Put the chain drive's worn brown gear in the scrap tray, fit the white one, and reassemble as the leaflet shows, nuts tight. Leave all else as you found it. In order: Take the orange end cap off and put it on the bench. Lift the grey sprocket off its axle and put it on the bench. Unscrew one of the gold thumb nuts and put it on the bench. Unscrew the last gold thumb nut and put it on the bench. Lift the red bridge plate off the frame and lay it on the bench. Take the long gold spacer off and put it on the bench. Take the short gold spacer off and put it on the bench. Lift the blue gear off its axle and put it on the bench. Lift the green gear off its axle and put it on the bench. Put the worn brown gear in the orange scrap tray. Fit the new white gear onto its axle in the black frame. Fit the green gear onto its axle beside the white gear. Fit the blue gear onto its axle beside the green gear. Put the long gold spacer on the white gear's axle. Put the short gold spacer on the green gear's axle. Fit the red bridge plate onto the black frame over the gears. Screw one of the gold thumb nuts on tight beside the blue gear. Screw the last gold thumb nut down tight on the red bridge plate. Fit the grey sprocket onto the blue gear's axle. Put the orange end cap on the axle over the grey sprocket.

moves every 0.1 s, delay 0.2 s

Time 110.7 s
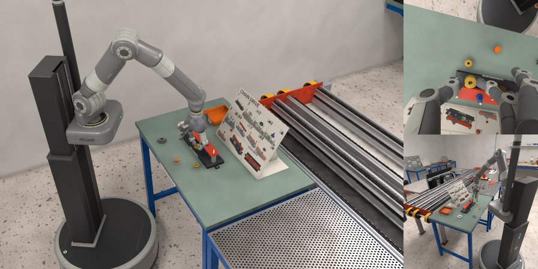C537 R494803630501600500444501583022t500476675i530595676m500521677r470595676e429663611

R478541496
R486542497
R493538499
R497528500
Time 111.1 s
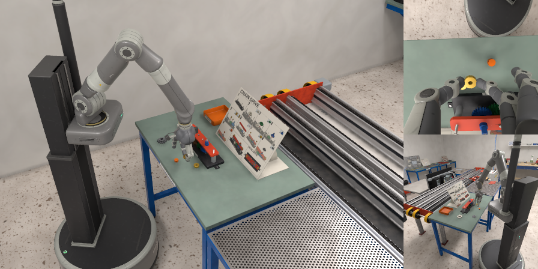C537 R482820627500600500462500592022t500476675i530595676m500521677r470595676e432665613

R499517500
R500507500
R500502500
hold
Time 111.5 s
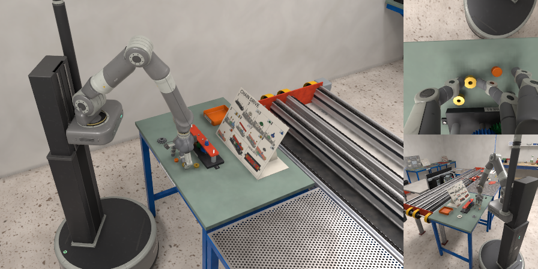C537 R481831627500600500461500592022t500476675i530595676m500521677r470595676e440672614

hold
Rt500507498m500489496
Rt500499500m500499500
Rt500498500m500501500
Rt500497500m500502500
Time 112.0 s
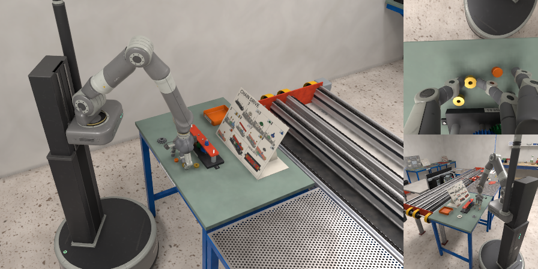C537 R481831627500600500461500592023t500475675i530595676m500521677r470595676e441672614

Rt500497500m500503500
hold
Rt500499500i500502499m500503500r500502499
Rt500499500i500515492r500515492
R500496500t500499500i500517491m500502500r500517491
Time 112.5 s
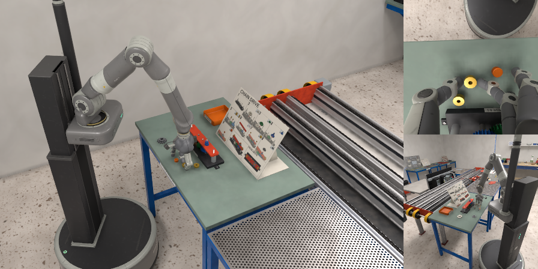C537 R481831627500600500461500592030t500471676i530595676m500525678r470595676e441672614

R500488500i500519488m500502500r500516490
R500487500i500515489r500515490
R499493500t500499500i500512490r500513490
R500499500i500508493
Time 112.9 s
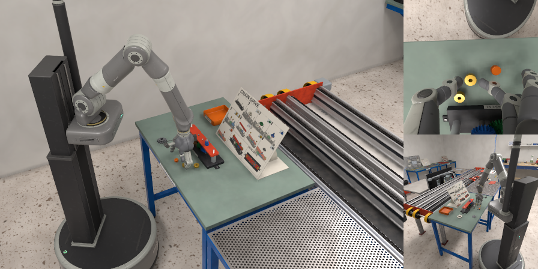C537 R481828627501600500461500592034t500471676i530614666m500527678r470612666e439671614

Ri500505496r500503497
Rr500505496
Rr500503497
Rr500504496
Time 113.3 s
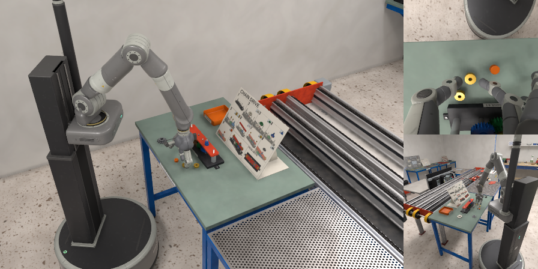C537 R481827627500600500461500592035t500470676i530624657m500528678r470620661e438670614

Rt500491503i500495504m500509503r500497502
Rt500471507i500485512m500527506r500486511
Rt500451504i500474517m500549503r500474517
Rt500447498i500472517m500550498r500471517
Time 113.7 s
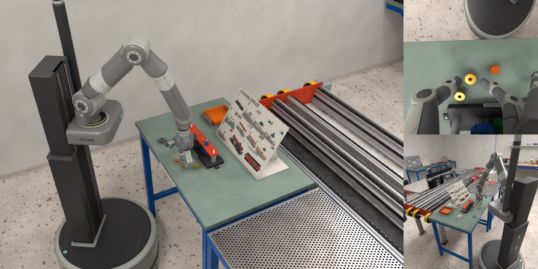C537 R481827627500600500461500592043t500466677i530622659m500533680r470622659e438670614

Ri500479510m500533495
Rt500479494i500489505m500518495
Rt500490496
Rt500495498
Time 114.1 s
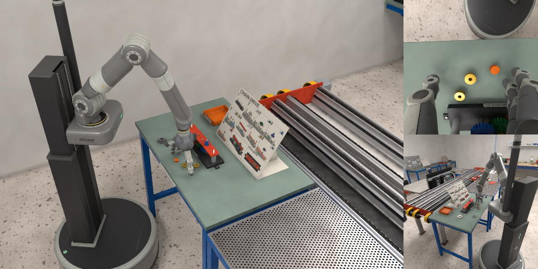C537 R481827627500600500461500592148t500413679i530593677m500584680r470593677e438670614

R500497500
R501486501t500499499m500501500
R501472502
R504460507
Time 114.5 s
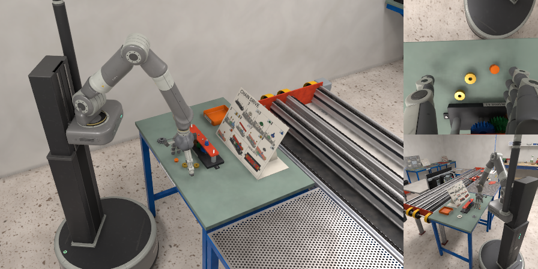C537 R481826628500600500461500592152t500407676i530591678m500590678r470591678e438670614

R508455512500503501500t500504500i500496500m500495500r500495500
R509464514500515501500t500512500i500488500m500488500r500488500
R508477513500530500500t500512500i500488500m500488500r500488500
R507486511500542500500t500510500i500489500m500489500r500489500
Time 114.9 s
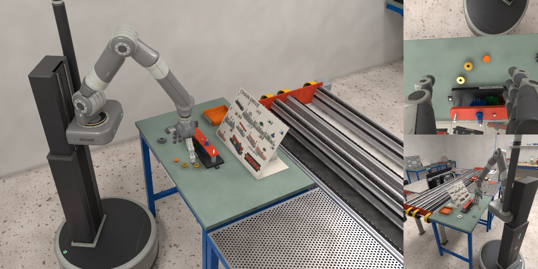C537 R484808631501600500465501594152t500410676i530588678m500587678r470587678e427661615

R506490510501550500500t500508500i500489500m500489500r500489500
R506492509501553500500t500507500i500489500m500489500r500489500
R506493509500554501500t500506500i500489500m500489500r500489500
R506494509500554501500t500507500i500489500m500489500r500489500
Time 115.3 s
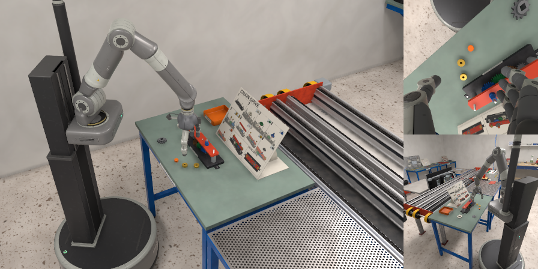C537 R486803636501600500532500595126t500423677i530572679m500572678r470572678e424658622

R506495510500553500500t500507499i500489500m500489500r500489500
R506495510500553500500t500508499i500489500m500489500r500489500
R507495511500553500500t500509499i500489500m500489500r500488500
R507495511500554500500t500510500i500489500m500489500r500488500
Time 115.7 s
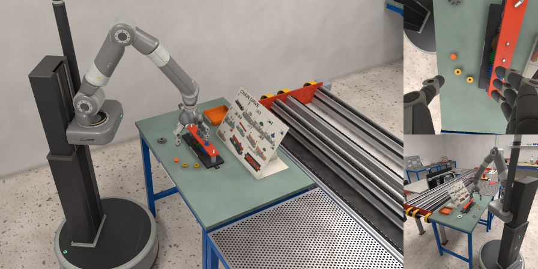C537 R489800640500600500591500541105t500431676i530559678m500558678r470559678e424657630

R507496512500554500500t500510500i500488500m500488500r500488500
R507497512500553500500t500511500i500490500m500495500r500495500
R508498513500553500500t500511500i500495500m500495500r500495500
R509498513499554499500t500510500i500497500m500496500r500496500
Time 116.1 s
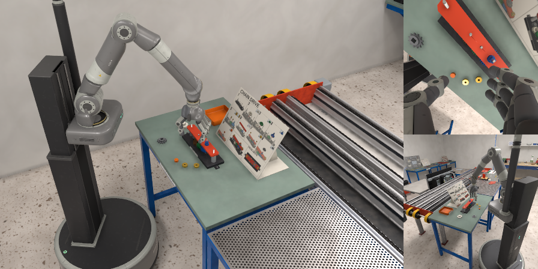C537 R492798645499600500592501460081t500441676i530545678m500545678r470545678e424657638

R508499513499554500500t500512500
R507500513500554500500t500502500i500497500
R508500512500554499500t500506499i500495499m500495499r500496499
R507501511500553499500t500501500i500499500m500499500r500499500
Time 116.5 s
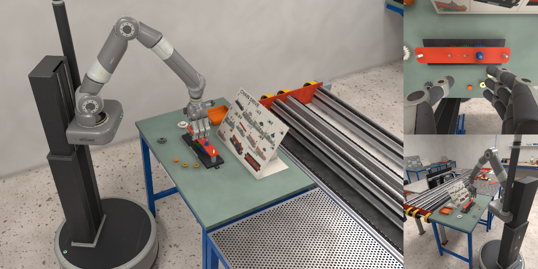C537 R496797651499600500532500405065t500453676i530541679m500541678r470541678e425659647

R506503511500553500500t500507499i500498499m500497499r500497499
R506504510500554500500t500503500i500502500m500502500r500502500
R506506509500552500500t500502500
R507512511500542500500
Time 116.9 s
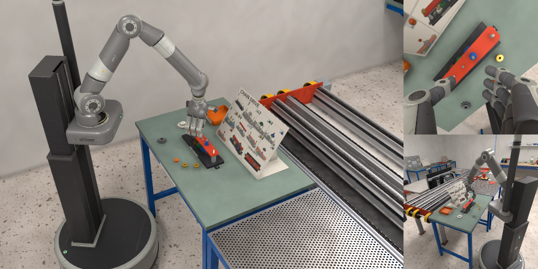C537 R499798656500600500452500412059t500457676i530538678m500538678r470539678e426662657

R507520512500530500500
R506524509500516500500
R503523504
R501515501500500499500
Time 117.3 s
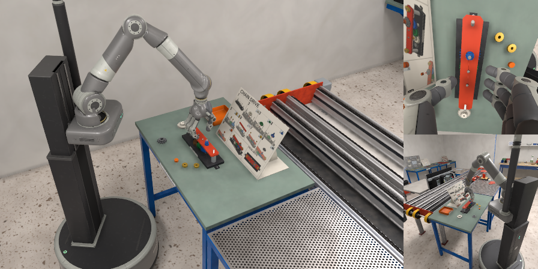C537 R502805661499600501412500452060t500457676i530540678m500540678r470540678e429668667

hold
hold
hold
hold
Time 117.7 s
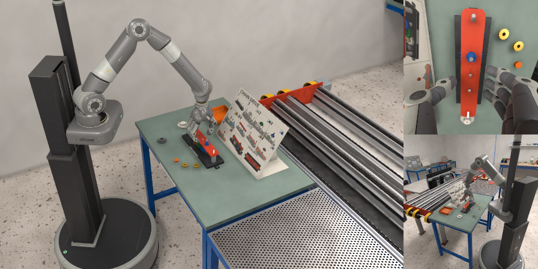C537 R503810661500600500411500454060t500457676i530540678m500540678r470541678e433671669

hold
R500506500
R500513500
R500516500
R500513500
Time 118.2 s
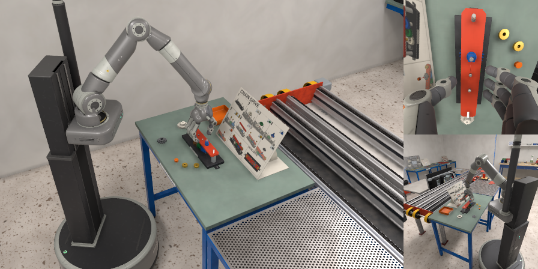C537 R503811661500600500411500453060t500457676i530540678m500540678r470541678e433672669

R500508500
R500502500
hold
Rt500504500i500496500m500496500r500496500
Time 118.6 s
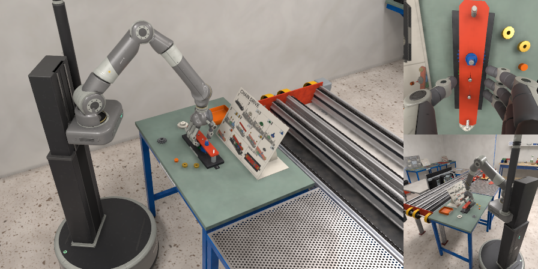C537 R503817661500600500412500453060t500457676i530540678m500540678r470541678e436675670

Rt500505500i500495500m500495500r500495500
hold
Rt500505500i500495500m500495500r500495500
Rt500505500i500495500m500495500r500495500
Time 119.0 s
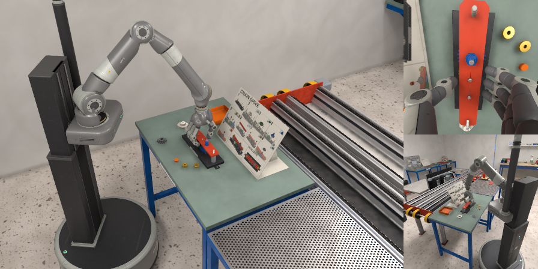C537 R503816661500600500412500453055t500460676i530537678m500538678r470538678e436675670

Rt500505500i500495500m500495500
Rt500499500i500495500m500495500r500496500
Rt500499500i500501500m500501500r500496500
Rt500505499i500498500m500498500r500499500
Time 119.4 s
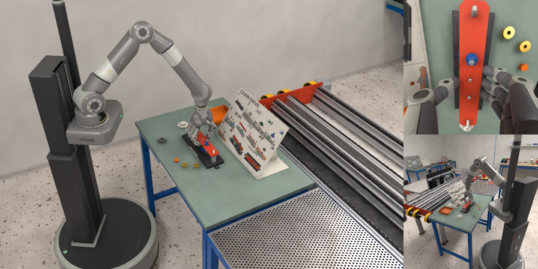C537 R502816661500600500411500453046t500463676i530532678m500532678r470532678e436675670

Rt500514497i500495499m500495499r500497499
Rt500521495i500490498m500490498r500493498
Rt500520494i500490497m500490497r500491497
Rt500520494i500489497m500489497r500490497
Rr500490498
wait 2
R500491500
R500483500
R500478500
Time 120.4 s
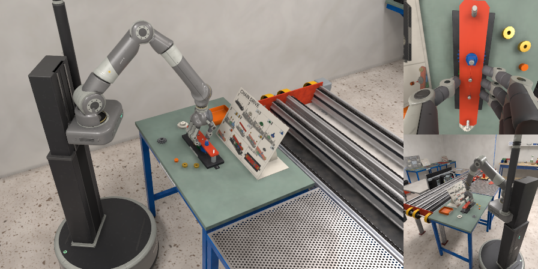C537 R503816661500600500412500453043t500466676i530531678m500531678r470531678e436675670

R499478500
R500475498
R500472493
R499473479
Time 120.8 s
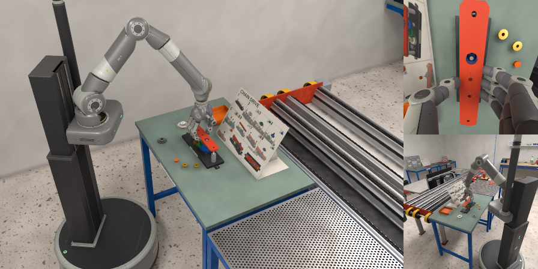C537 R502807661500600500411501453043t500466676i530531678m500531678r470531678e432670669

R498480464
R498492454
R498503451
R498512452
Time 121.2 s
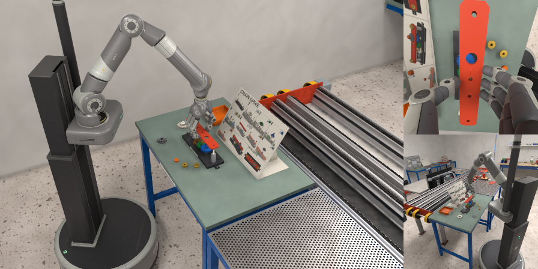C537 R502797650501600501412501453043t500466676i530531678m500531678r470531678e427665664

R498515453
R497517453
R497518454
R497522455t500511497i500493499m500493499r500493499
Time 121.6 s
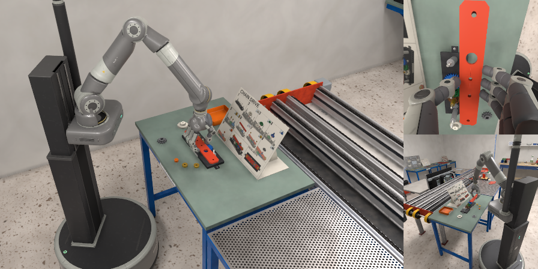C537 R501803629500600501412500453031t500473674i530527677m500527677r470527677e433666655

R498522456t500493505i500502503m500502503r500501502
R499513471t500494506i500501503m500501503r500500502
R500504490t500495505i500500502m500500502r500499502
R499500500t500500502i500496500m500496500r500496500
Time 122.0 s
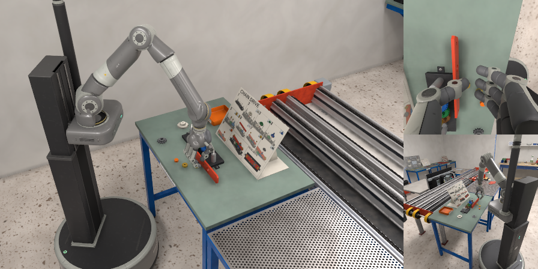C537 R500812610500600501412500453016t500482672i530521677m500521677r470521677e441671645

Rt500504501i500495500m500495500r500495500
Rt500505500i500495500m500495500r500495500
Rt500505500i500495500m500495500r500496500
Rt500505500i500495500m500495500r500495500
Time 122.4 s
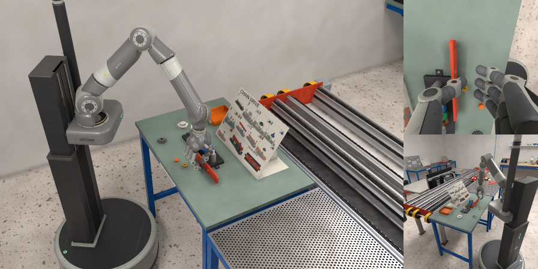C537 R500812609500600501412500453014t500481676i530518678m500518678r470518678e442671644

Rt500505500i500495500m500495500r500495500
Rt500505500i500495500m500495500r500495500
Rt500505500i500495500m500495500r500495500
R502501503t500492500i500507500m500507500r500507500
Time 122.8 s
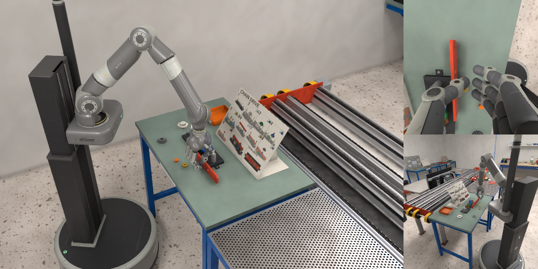C537 R500812609500600500412500453003t500486676i530512678m500512678r470513678e442671644

R507504509t500489500i500510500m500510500r500510500
R512507515500499500500
R515509519
R515509519
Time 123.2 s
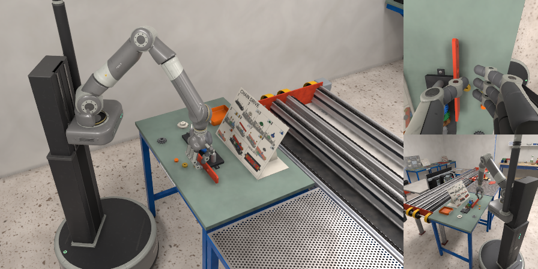C537 R502813611500600501412500453013t500481676i530517678m500517678r470517678e442672645

R512508516
R509506511
R505502505
hold
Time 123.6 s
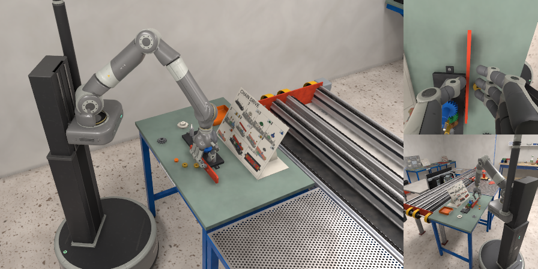C537 R508817619500600500412500453020t500478676i530520678m500520678r470520678e446677649

hold
R499505500
R500511500
R500513500
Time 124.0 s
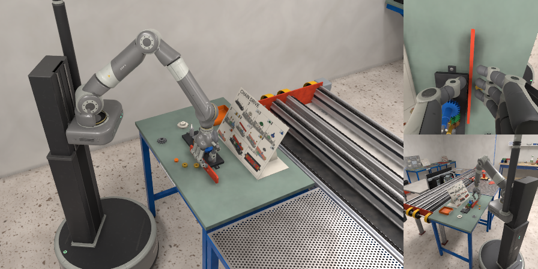C537 R509817620500600500412500453020t500478676i530520678m500520678r470520678e446677650

R500512500
R499511500
R499510500
R500506500500499500500
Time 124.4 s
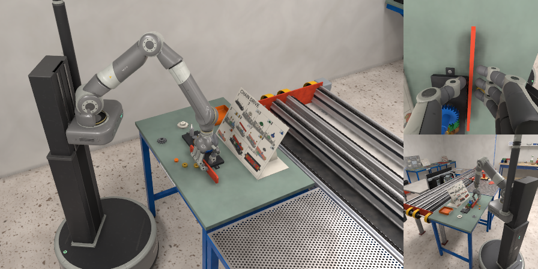C537 R508823620500600500412500453020t500478676i530520678m500520678r470520678e449680649

hold
hold
Rt500505500i500495500m500495500r500496500
Rr500495500
Rt500505500i500495500m500495500r500495500
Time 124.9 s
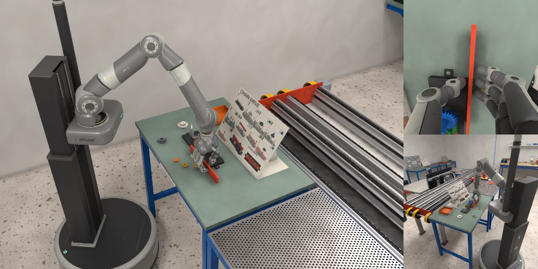C537 R508825620500600500412500452020t500478676i530520678m500520678r470520678e450682649

Rt500505500i500494500m500494500r500495500
Rt500505500i500495500m500495500r500495500
Rt500505500i500494500m500494500r500495500
Rt500500499i500499500m500499500r500495500
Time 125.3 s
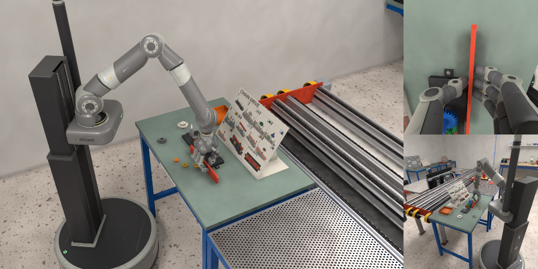C537 R508825620500600500412500452009t500483676i530515678m500515678r470515678e450682649

Rt500504498i500497499m500497499r500498499
Rt500512495i500494497m500494497r500495498
Rt500519492i500491496m500491496r500493496
R500499500t500520491i500490496m500490496r500491496
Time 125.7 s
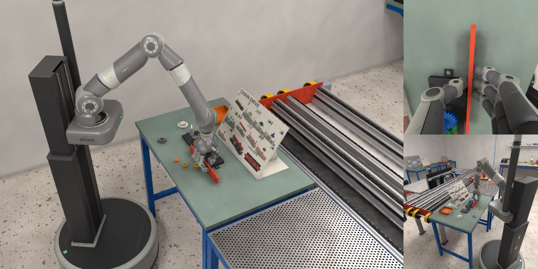C537 R508825620500600500412500452006t500483676i530512679m500512679r470512679e450682649

R500493500i500489496
R500485500r500490496
R499480497m500489496
R497480490i500490496
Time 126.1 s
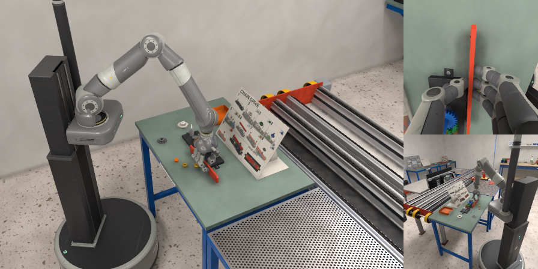C537 R508824620500600500412500452003t500486676i530511678m500512678r470512678e450681649

R494487475
R491494462500501501500
R489498455
R488499454
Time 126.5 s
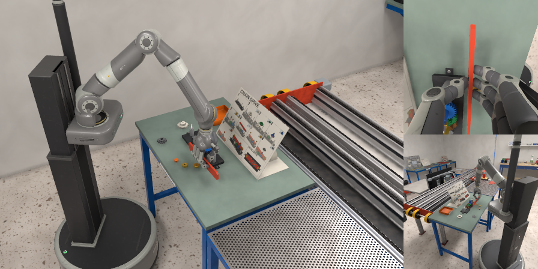C537 R507817615500600500412500452003t500486676i530511678m500511678r470512678e446677647

R488500454
R488501453
R489502453500501500500
R489504456
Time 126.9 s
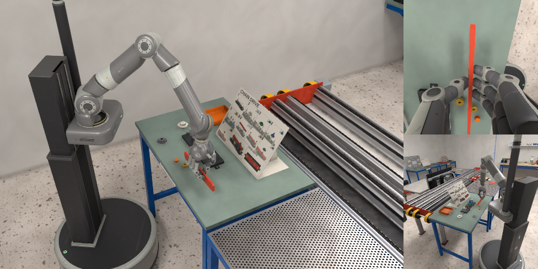C537 R502817595500600500412500453003t500486676i530511678m500511678r470512678e448677636

R490510464
R493515474
R497515487
R498512497
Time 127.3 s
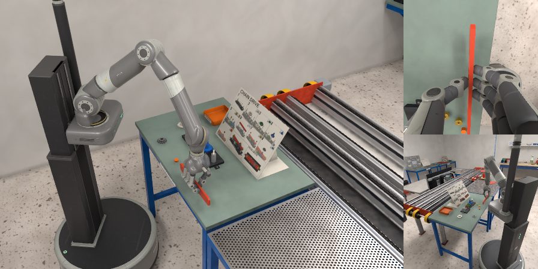C537 R497820576500600500412500453002t500486676i530511678m500511678r470512678e449679625

R499505501
R500501500
hold
hold
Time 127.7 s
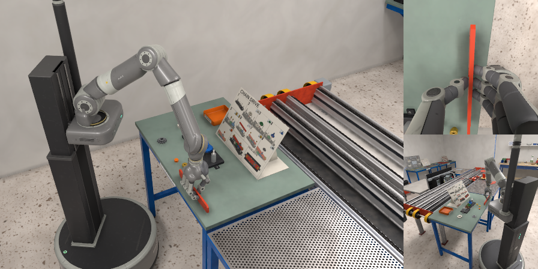C537 R496825573500600500412500453002t500486676i530511678m500511678r470512678e452683621

R501499501498500503500
R503499502496500507500
R506499504494500511500
R507500504493500513500e517523525
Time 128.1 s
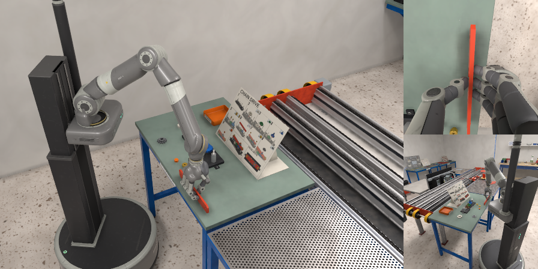C537 R496825572498600499412498453002t500486676i530511678m500511678r470512678e452684623

R508501504492500515500e518529524
R508501504491500516500
R507501504492500515500
R506502503493500512500t500514494i500492497m500492497r500492497
